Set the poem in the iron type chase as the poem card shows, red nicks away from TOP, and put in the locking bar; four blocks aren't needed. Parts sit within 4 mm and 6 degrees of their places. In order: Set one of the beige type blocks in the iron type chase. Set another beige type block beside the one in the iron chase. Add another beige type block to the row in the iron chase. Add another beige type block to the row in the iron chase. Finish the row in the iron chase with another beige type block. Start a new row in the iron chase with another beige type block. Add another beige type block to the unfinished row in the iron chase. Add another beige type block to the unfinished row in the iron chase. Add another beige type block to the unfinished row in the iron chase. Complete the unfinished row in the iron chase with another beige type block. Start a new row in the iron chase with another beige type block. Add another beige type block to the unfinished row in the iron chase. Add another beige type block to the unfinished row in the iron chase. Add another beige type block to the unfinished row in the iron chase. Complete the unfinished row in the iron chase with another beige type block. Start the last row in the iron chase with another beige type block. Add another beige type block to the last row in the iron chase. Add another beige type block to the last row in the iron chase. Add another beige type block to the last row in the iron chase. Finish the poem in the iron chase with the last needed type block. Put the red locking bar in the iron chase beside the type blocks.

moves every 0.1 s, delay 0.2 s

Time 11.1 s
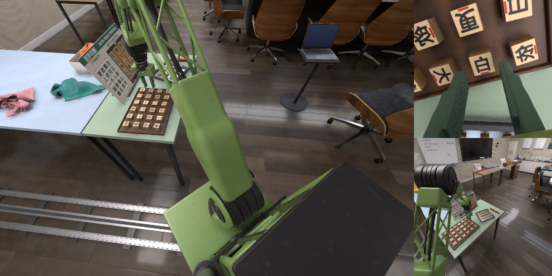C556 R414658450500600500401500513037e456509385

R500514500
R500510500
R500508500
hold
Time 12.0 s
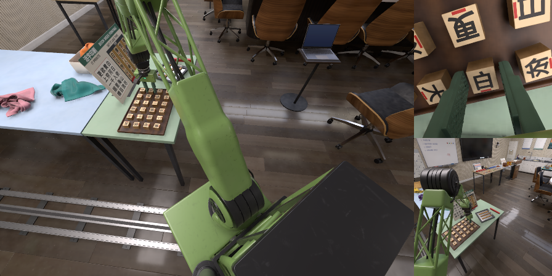C556 R414666450500600500401500512037e454513388

hold
hold
hold
R500494500
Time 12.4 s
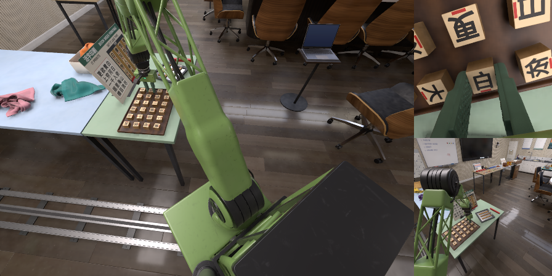C556 R414666450500600500401500512027e454513388

R500484500500500500504
R501475503500497500500
R502474510500491500500
R503479520500482500500
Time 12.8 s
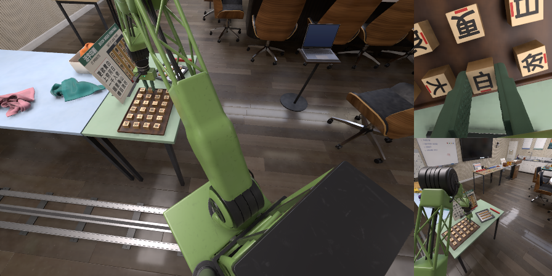C556 R414659451500600500400500509027e455510386

R505488530500471500500
R506495536500464500500
R506497536500462500500
R505497534500461500500
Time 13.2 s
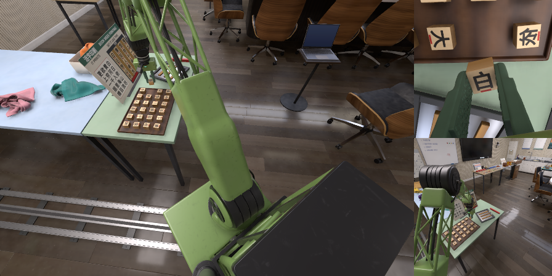C556 R417654463500600500406500466027e459511389

R505498534501461500500
R506499535501461500500
R505498534501461500500
R506499534500461500500
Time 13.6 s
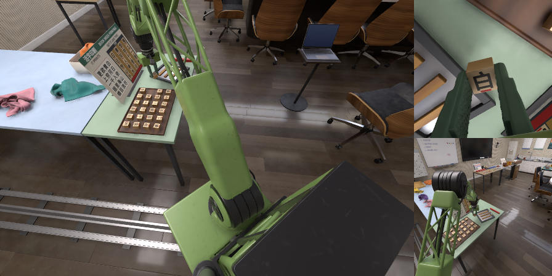C556 R419653476500600500435500424027e461517397

R505500534500460500500
R505500534501460500500
R506501534501461500500
R506501534500461500500
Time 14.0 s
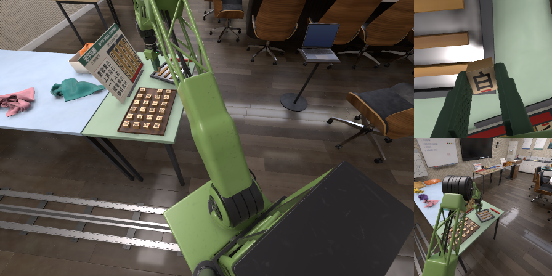C556 R421653490500600500488500401027e463524405

R505502535500461500500
R505502535501461500500
R506503534501461500500
R506503535501461500500
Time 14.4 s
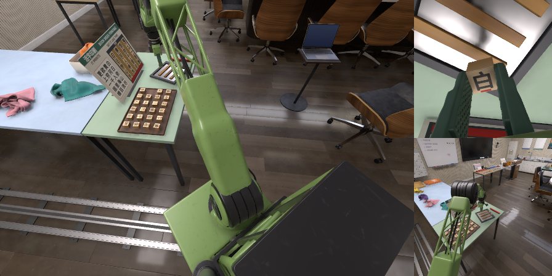C556 R423653505500600500544500410027e464534413

R505505537500460500500
R505506533500466500500
R504509525500477500500
R502507513501487500500
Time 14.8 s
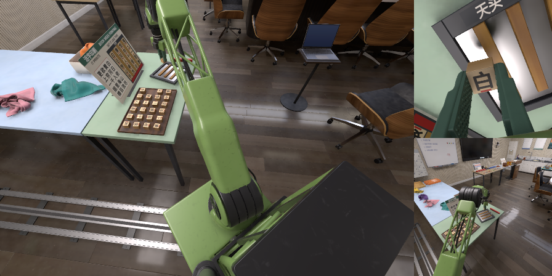C556 R426655520500600499585499447027e465546422

R501504505
hold
hold
R500501500
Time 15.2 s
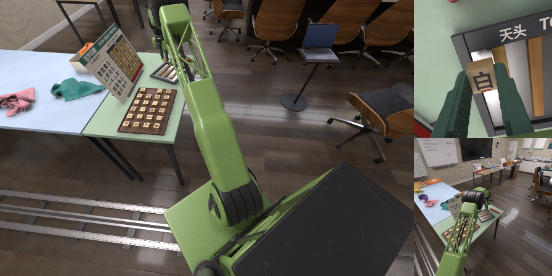C556 R427657524500600500590500457027e466549424

R499505499
R499510499
R499513500
R500513500
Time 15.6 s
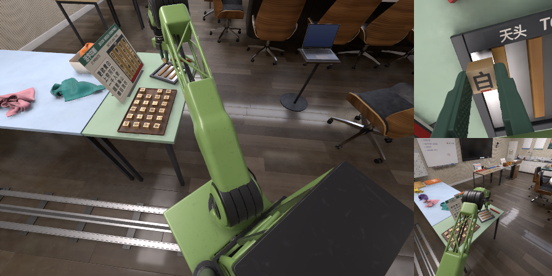C556 R426660523500600500590500457027e465550424

R500512500
R501509500
R501507501
R500506501
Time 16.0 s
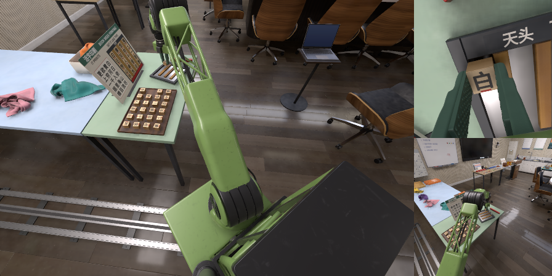C556 R427664523500600500590500457027e465552426

R500504501
R501501501
hold
R500501501
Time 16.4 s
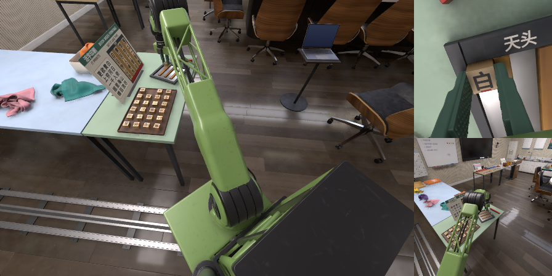C556 R427665524500600500590500457027e465553426

hold
hold
R500501500500500501510
hold
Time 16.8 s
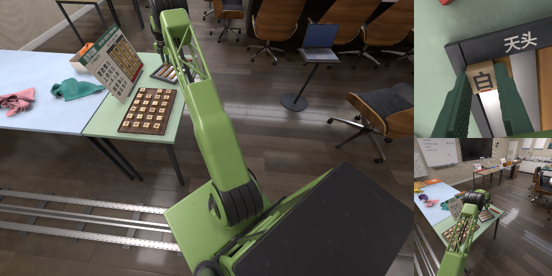C556 R427665524500600500590500457027e465553426

R500501500500500500500
hold
R500494500
R500483500
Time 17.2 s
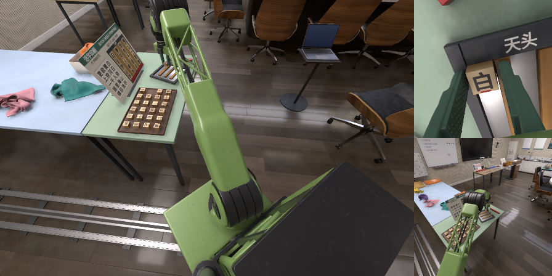C556 R427665524500600500590500457037e465553426

R499475497500502500500
R497475491500506500500
R494480481500511500500
R491486470500515500500
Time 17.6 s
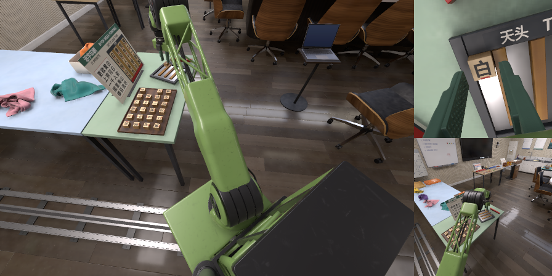C556 R426656521500600500587500451037e466548423

R488494461500518500500
R486497454500519500500
R485497451500519500500
R484497450499519500500
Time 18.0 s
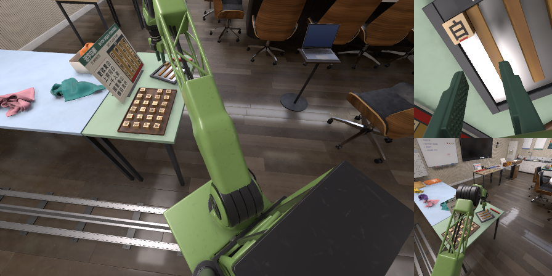C556 R421653507500600501574501433037e463535414

R485498451499519500500
R485499451499519500500
R485499451500519500500
R485501451500519500500
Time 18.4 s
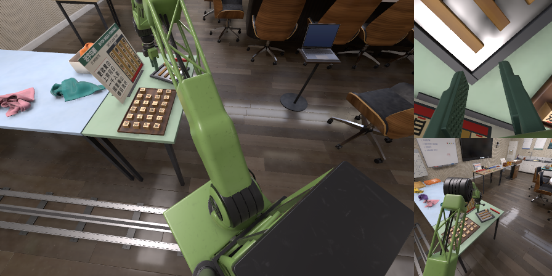C556 R415652486499600500552501415037e459523402

R485500450499519500500
R485501451499519500500
R484502451499519500500
R484503451499519500500
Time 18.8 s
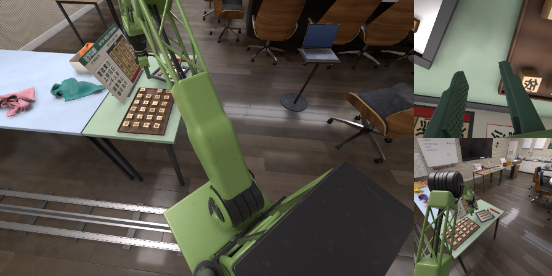C556 R407653462500600501522501403037e455514390

R485504453499518500500
R487505456500518500500
R490506465500517500500
R493508476499513500500
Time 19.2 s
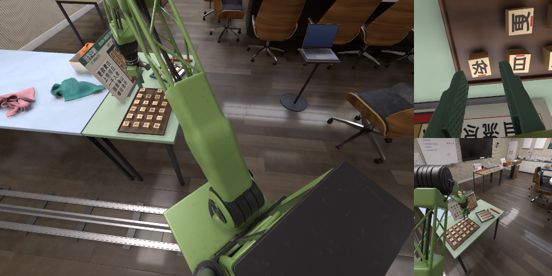C556 R401655443500600501495501400037e450508380

R496508487499508500500
R498504494
R499501498500501500500
hold
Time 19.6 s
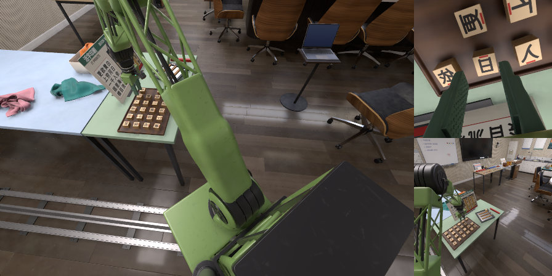C556 R400657438500600500485500401037e447508377

hold
R500508500
R500517499
R499519500
R500515500
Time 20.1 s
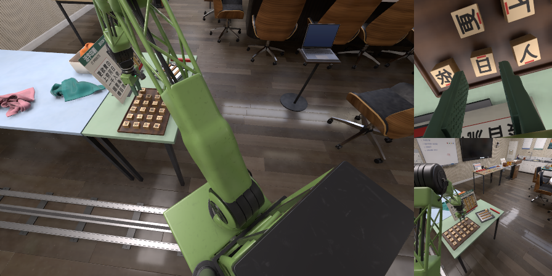C556 R399659438500600501485500401037e446509378

R500510500
R500507500
R500503500
hold
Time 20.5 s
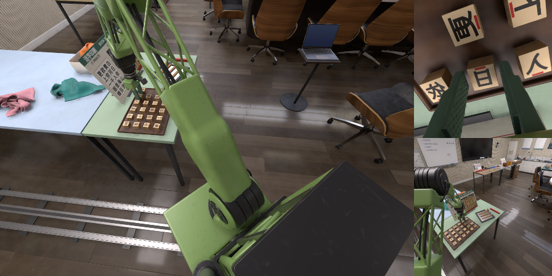C556 R399666437500600500485500401037e444512381

hold
R500500500499500500483
hold
hold
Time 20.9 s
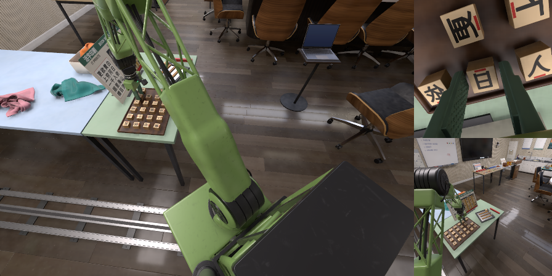C556 R399666437500600500485500401033e444512381

hold
R500499500
R500489500
R500479501500501500504
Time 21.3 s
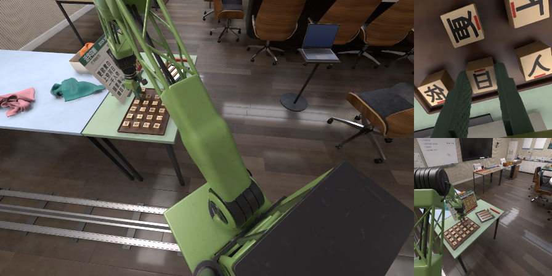C556 R399666437500600500485500401027e444512381

R502473507500506500500
R505475516500512499500
R509483529500522499500
R512491541500532500500
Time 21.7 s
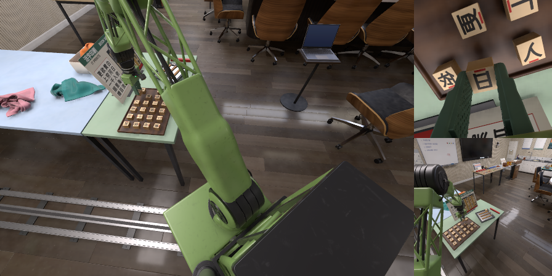C556 R401655442500600500472500404027e448508379

R516496553500537500500
R517497559500537500500
R518498561501537500500
R518499562501538500500
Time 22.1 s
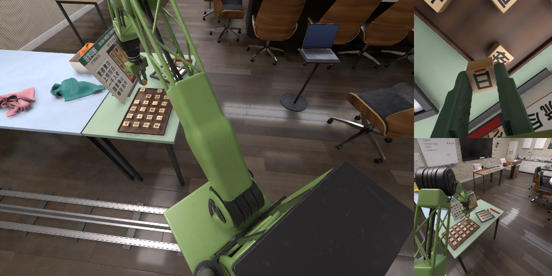C556 R408653465500600499427499432027e453514389

R518500561501538500500
R518502562501537500500
R518502561501537500500
R518503560501538500500
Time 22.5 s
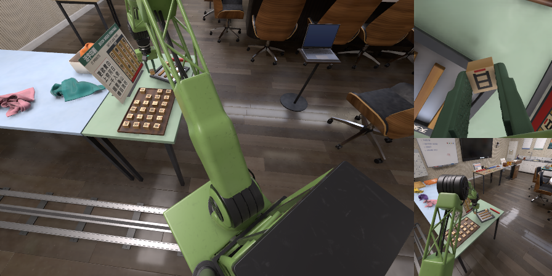C556 R414653488500600499403500474027e459525403

R517504555501537500500
R514506548501535500500
R510508535501527500500
R506511522500517500500
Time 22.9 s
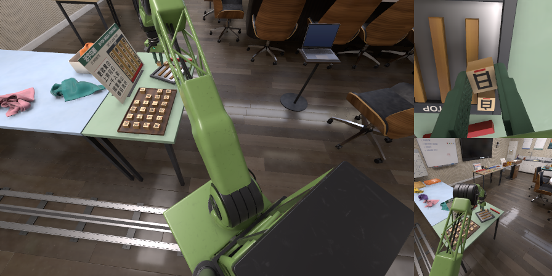C556 R422654511500600500404500528027e463539417

R503506510500508500500
R501503504
hold
hold
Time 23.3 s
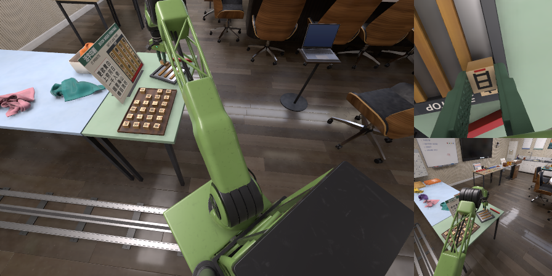C556 R424657517500600499410500543027e464545421

R500504500501500500500
R501508500
R501512500
R500512501
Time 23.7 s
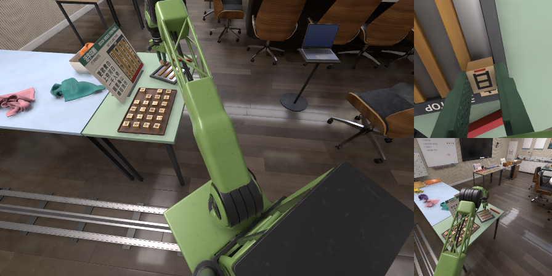C556 R424659517500600500410500543027e464545421

R500511501
R500509501
R500507501
R500506501
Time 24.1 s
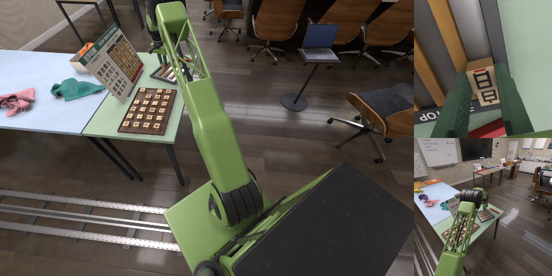C556 R424664518500600500410500543027e463548422

hold
R501501501
hold
hold
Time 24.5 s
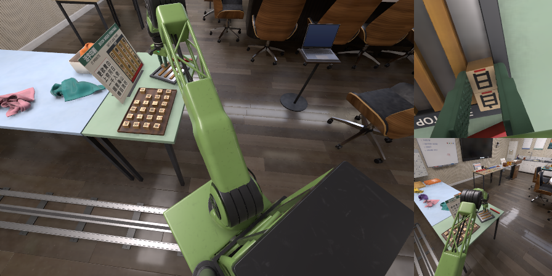C556 R424665518500600500410500543027e463548423

R501501501500500500510
hold
hold
hold
R499497500
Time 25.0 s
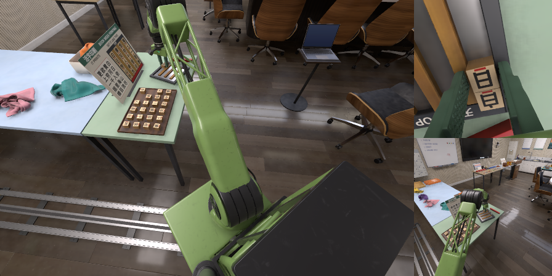C556 R424665518500600500410500543037e463549423

R499488500
R500478499500501500500
R499474494500505500500
R496477487500509500500
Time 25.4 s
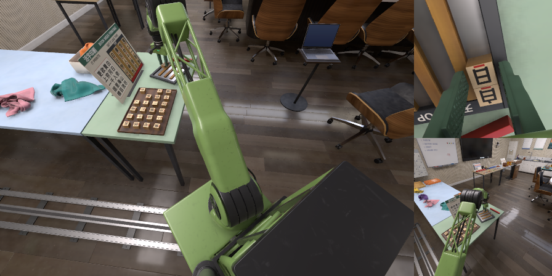C556 R424659518500600500410500545037e464546422

R491483477500513500500
R489491467500517500500
R486496461500519500500
R486497458500519500500
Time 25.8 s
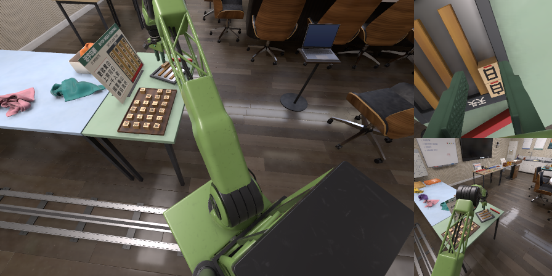C556 R420653507500600501422500563037e463537415

R486497458499519500500
R485498458499519500500
R485500458500519500500
R485500457500519500500
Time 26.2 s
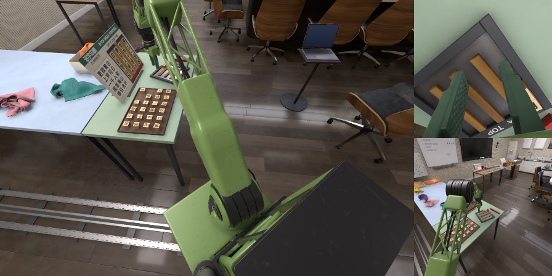C556 R415652491500600500440500580037e459526404

R486501457499519500500
R486501457499519500500
R486503458500519500500
R486503458500518500500
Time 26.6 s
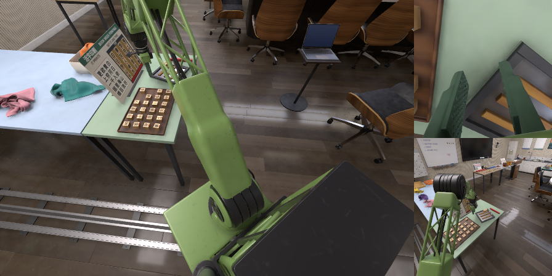C556 R408653473500600500465500594037e455518394

R486504460499519500500
R487505464499518500500
R491508473500515500500
R494510482500511500500
